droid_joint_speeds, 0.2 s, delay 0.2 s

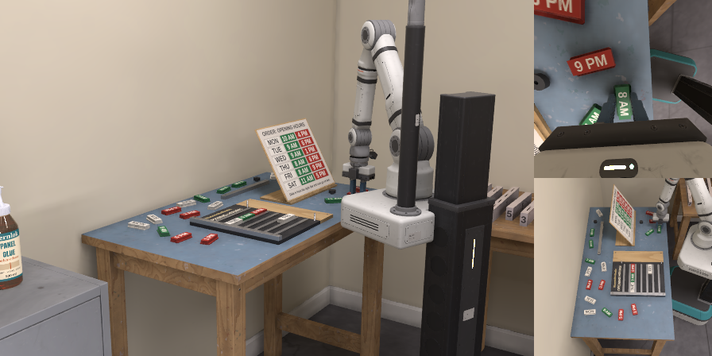R joints 13 30 141 1 9 -122, 384 -72 21, 0 0 -100, -95 -31 0, 27. Torso joints 545. Base. Camera -1411 1519 669, 81 -54 -24, -55 -83 0

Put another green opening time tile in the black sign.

[0.00, -0.09, 0.01, -0.01, 0.08, 0.06, 1.00, 0.000, 0.000, 0.000, 0.00]
